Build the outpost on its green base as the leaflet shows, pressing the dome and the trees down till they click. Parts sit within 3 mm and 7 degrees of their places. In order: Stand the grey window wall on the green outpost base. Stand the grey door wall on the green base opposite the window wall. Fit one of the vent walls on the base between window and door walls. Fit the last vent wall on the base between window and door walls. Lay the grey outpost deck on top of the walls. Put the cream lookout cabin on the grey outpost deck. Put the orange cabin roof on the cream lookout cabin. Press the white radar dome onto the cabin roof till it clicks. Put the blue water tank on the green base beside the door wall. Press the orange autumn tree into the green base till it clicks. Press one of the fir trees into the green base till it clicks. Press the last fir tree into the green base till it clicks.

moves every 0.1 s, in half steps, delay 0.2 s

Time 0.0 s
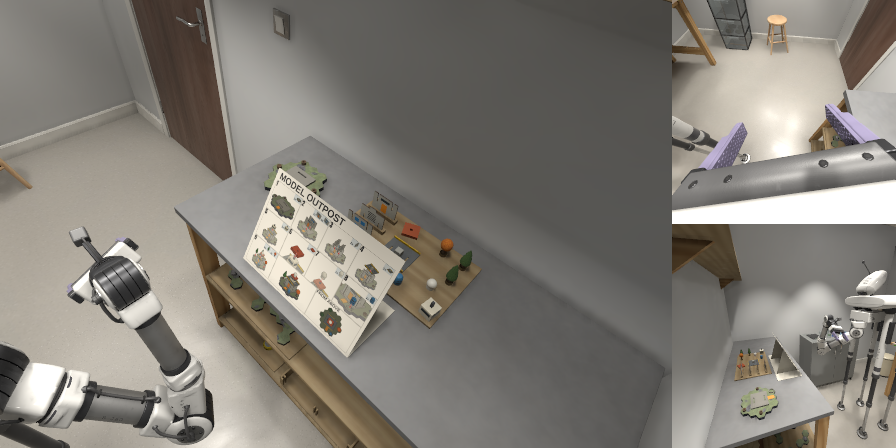C548 R395673362439558554551477583110e447725307

hold
R500494500
R500482500e500482500
R500464500e500466500
R500452500e503450500
R500448500e507446501
R500452500e504450501
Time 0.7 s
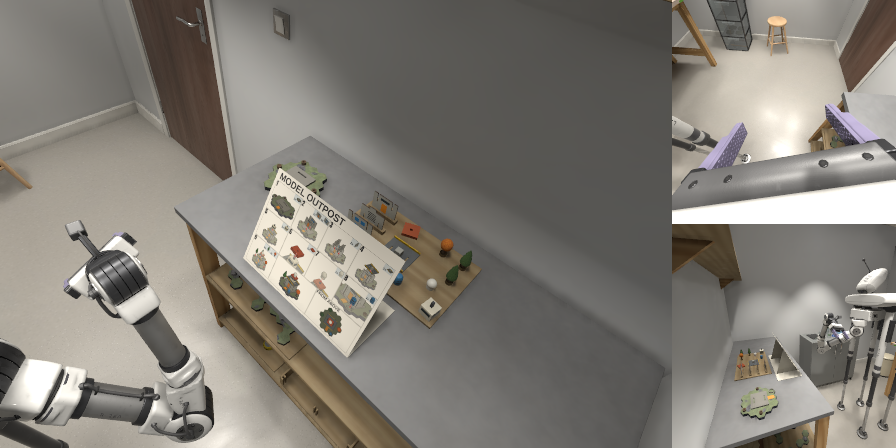C548 R395666362439558554551477583110e448718307

R500456500e500456500
R500458500e497460500
R500466500e493466499
R500480500e489482497
hold
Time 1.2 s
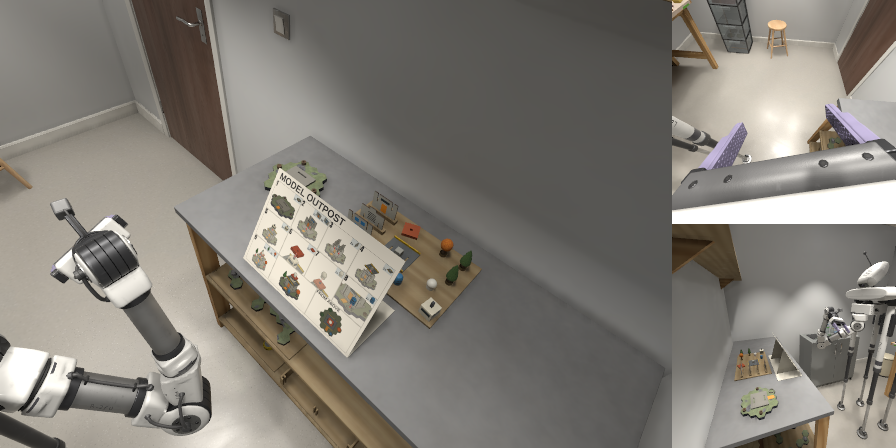C548 R395654362439558554551477583110e448706308

R500500500
hold
hold
hold
R500498500
R501494501
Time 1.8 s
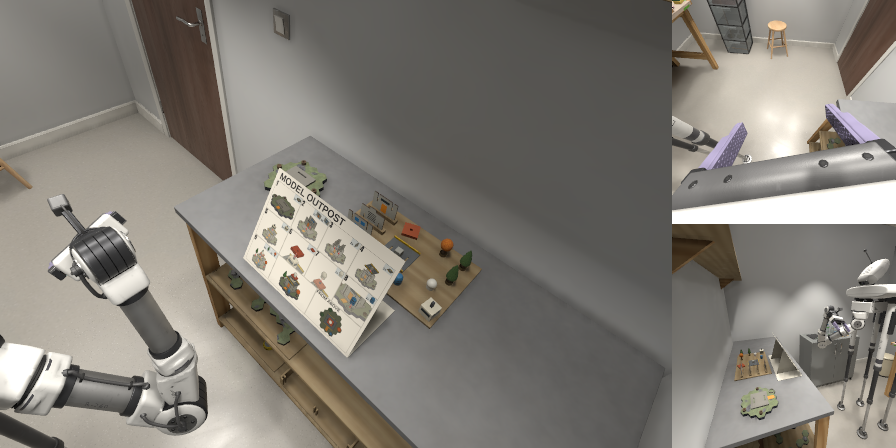C548 R395654362439558554551477583110e447706307

R504484504500500503500e506492514
R507474507501500504500e507488524
R510464507501498507500e510484530
R510454507503498508500e513478535
R511444508503496511500e513472544
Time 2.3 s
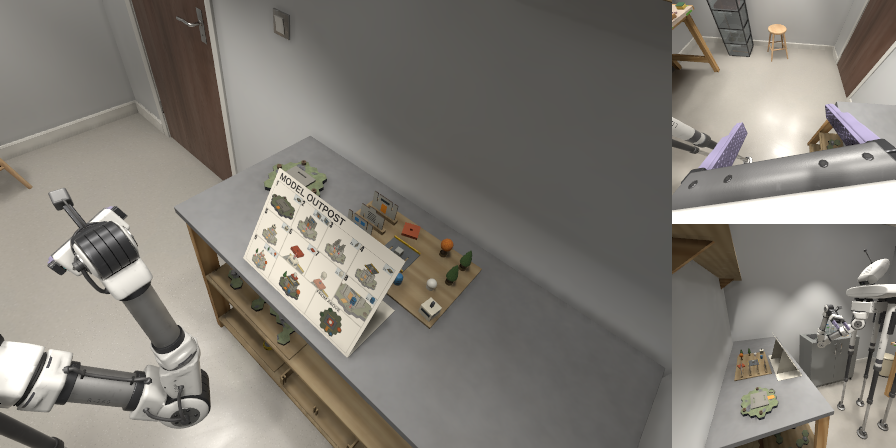C548 R397648363436555554551478583110e449703311

R511432508504494513500e513466552
R511422506506492517500e510462561
R510412501507490518500e506458571
R510402499507488521500e501454581
R508394492509484525500e496448583
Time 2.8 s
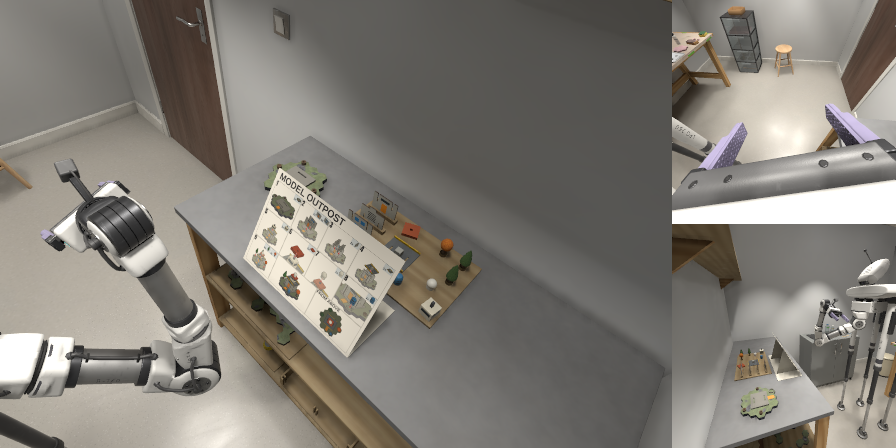C548 R400631364427545552549481585110e452694326

R508390483509478528500e487446589
R513386476510474530500e477442596
R516384467510468533500e468438600
R523388460510462535500e456438600
R531394455509456537500e445434600
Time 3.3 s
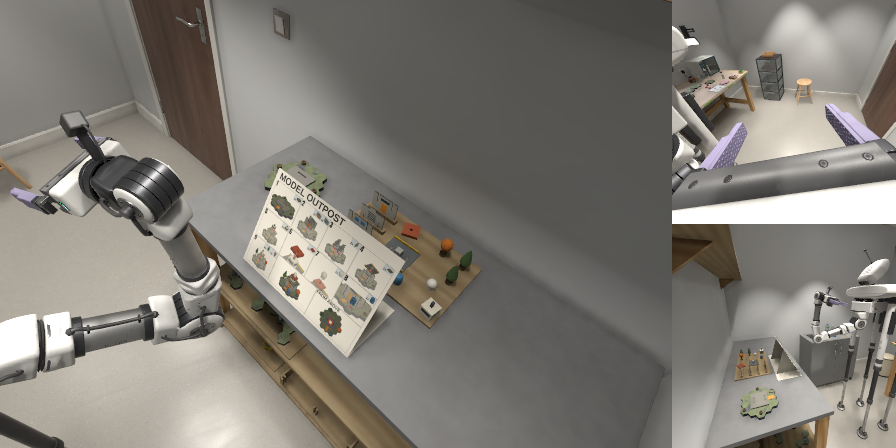C548 R404599358408518534532485594110e448679349

R541404450509450537500e435434596
R551416452507444535500e427432591
R564430459507440535500e414436586
R574446469507436535500e407432579
R579462483507432533500e402434569
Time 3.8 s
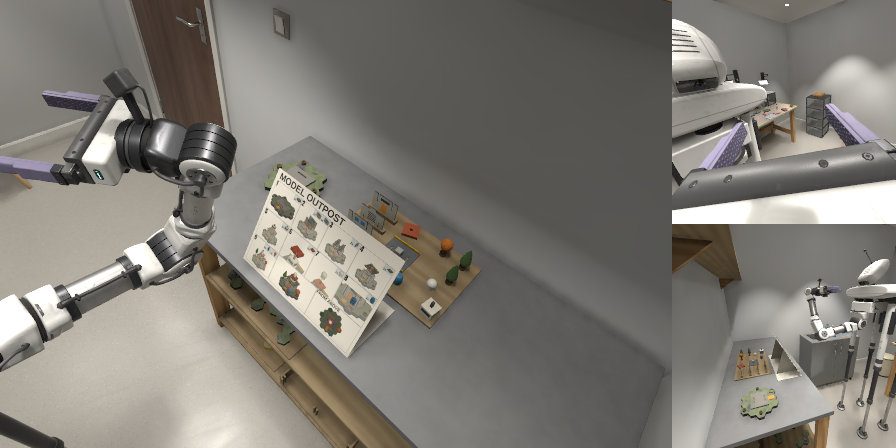C548 R415578347401489493495483598110e430661373

R582478500507428530500e398440559
R582494517507426527500e397440550
R578508535509428525500e398442540
R569518552510428521500e397444530
R559526568511430520500e402448521
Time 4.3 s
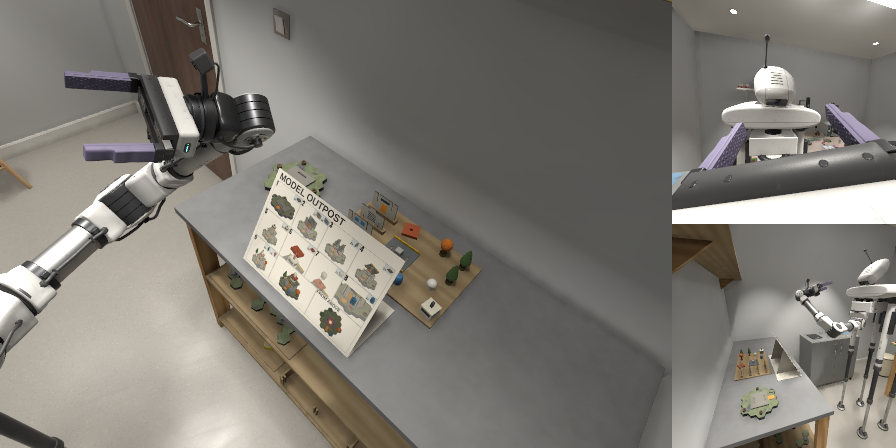C548 R438575350434468432440467573110e404646387

R544530578511434517500e402450513
R530534583511438517500e411456507
R517534585511444514500e422462501
R507532583513450513500e432466497
R499530575511456511500e438470494
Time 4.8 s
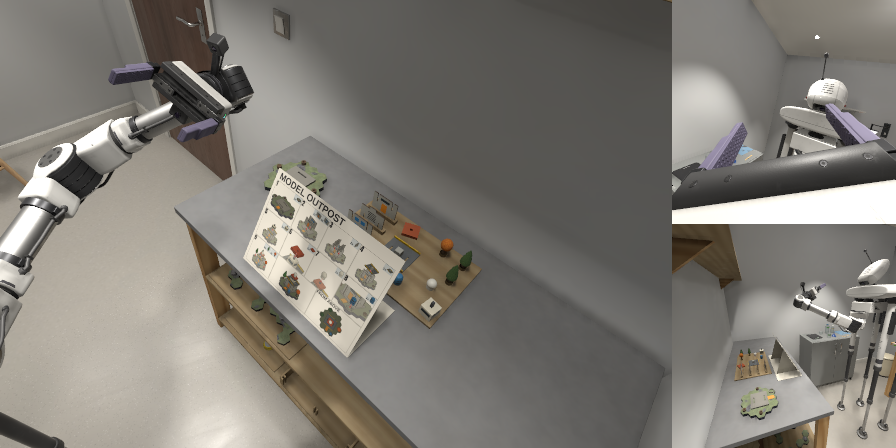C548 R447582369481469407418453532110e381634390

R492526565510462510500e450474496
R489520554507470507500e460480494
R489514542506478506500e473482496
R493510527504486504500
R497506514
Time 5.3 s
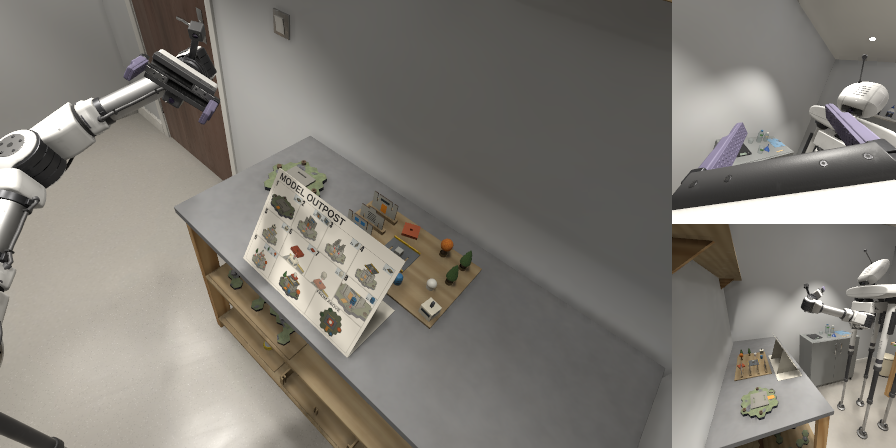C548 R445588386515477404417444500110e368628389

hold
R500500500500500500500
hold
hold
hold
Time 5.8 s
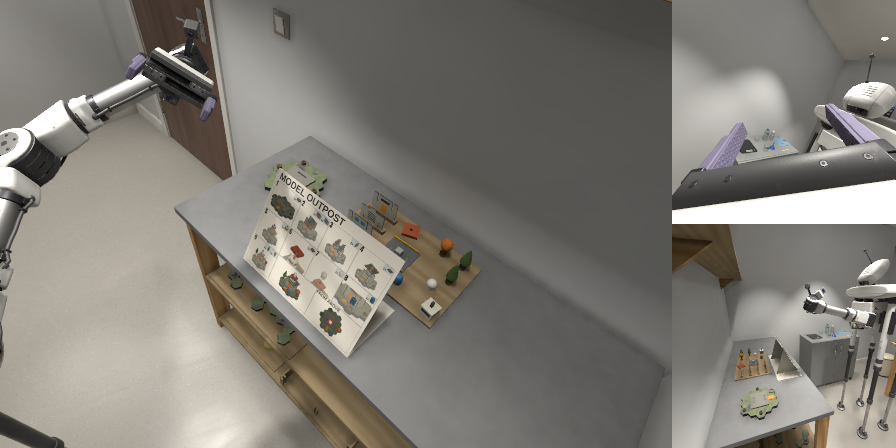C548 R445589387517478404417444499110e367627389

R510510499504498507500
R518520496508496517500
R525530494513492527500
R531536494516490533500e500488497
R533538496517490534500e507486499
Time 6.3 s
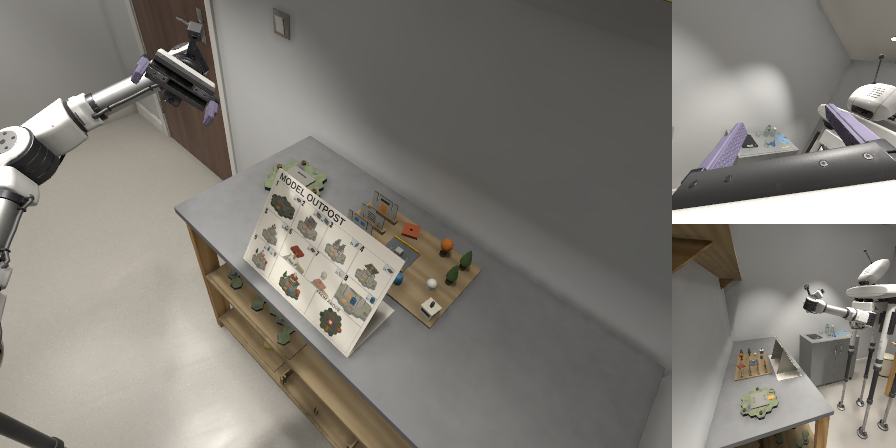C548 R448592387522485404424436493110e367625388

R534540497517490534500
R534540497517490534500
R531542497518488533500e506488497
R531542500518486533500e506488497
R531544503518486533500e507478493
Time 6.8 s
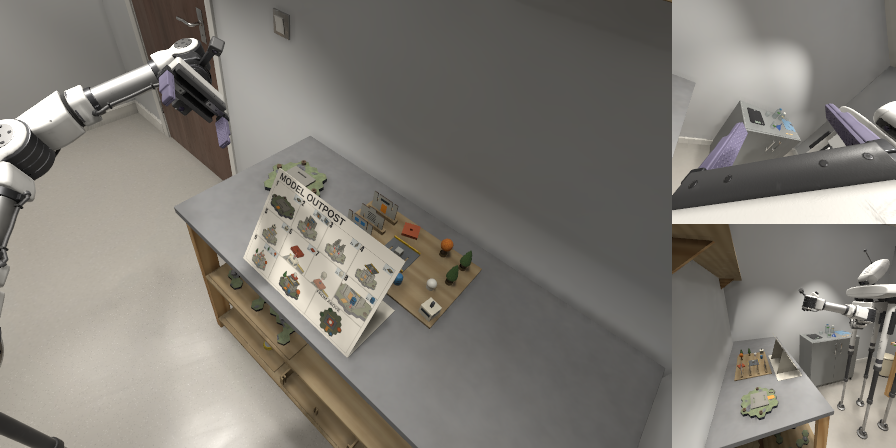C548 R457603386532508405448418475110e369621387

R530544501520486531500e507484496
R528544503521484530500e504488496
R527546507521484530500e506486494
R528546508521482530500e507486496
R527546510521482527500e504488496
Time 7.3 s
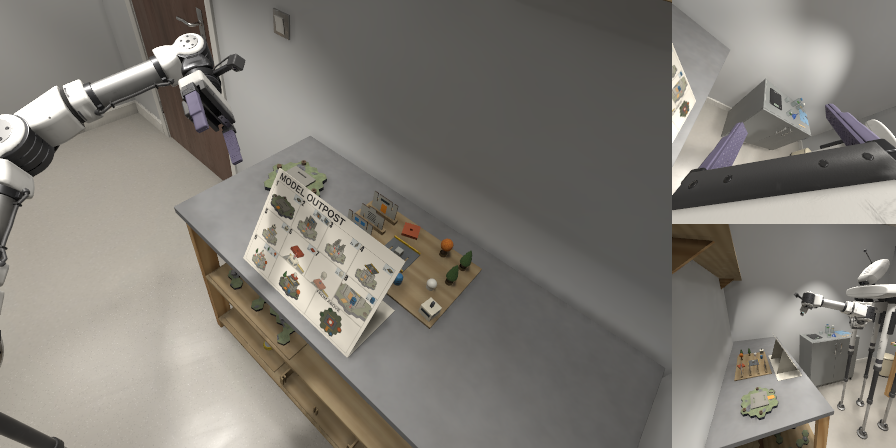C548 R465616387538537415480414453110e370617386

R525546511523480525500e506494500
R525544514524480524500e504494499
R525544514524480524500e504498499
R524544518524478521500e504504501
R523544520525478520500e503500500
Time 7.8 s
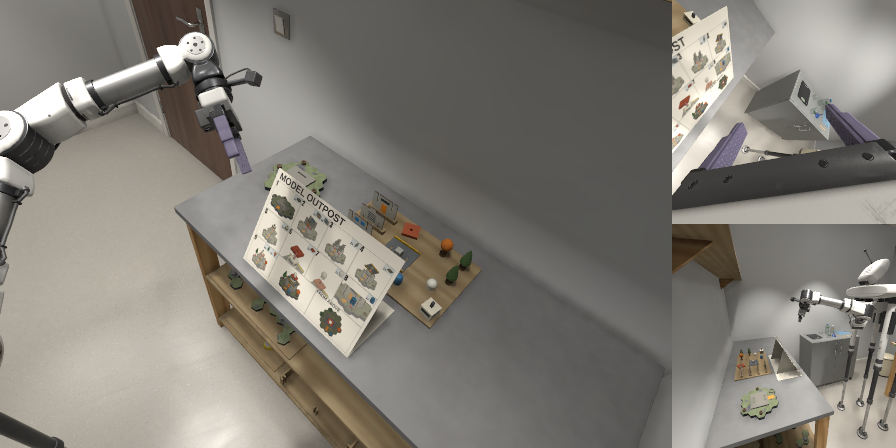C548 R471628391541562433508424435110e372616385

R523544523527476518500e503498500
R523542523528476517500e504502501
R523540525528476514500e504504501
R524538527528476511500e504502501
R524536530530476510500e503498500
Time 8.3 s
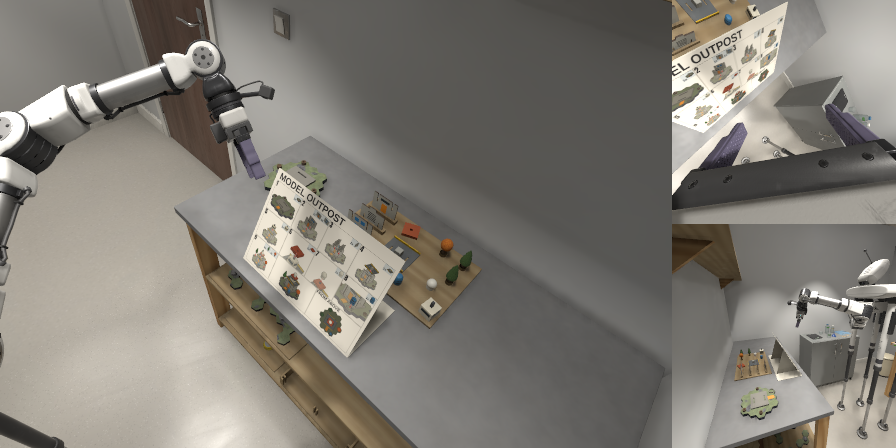C548 R477638396542580457531443424110e373617385

R524534530531478508500e506498500
R525530531533478504500e504502501
R525528531533478501500e503508503
R527524533533478499500e503506503
R527522533534480497500e503500500
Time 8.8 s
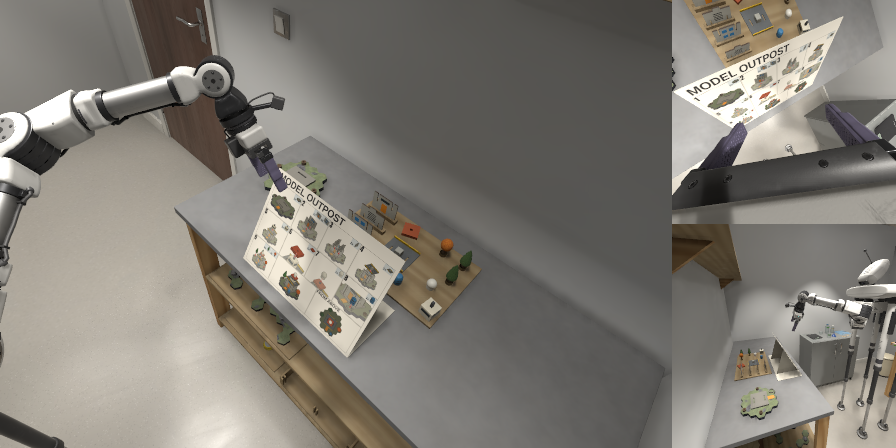C548 R483646404543590489550467420110e374617386

R528520531534482494500e503506503
R531516531535484490500e500508503
R534510528534486486500
R535508527535488484500
R535506524535490484500e503508503
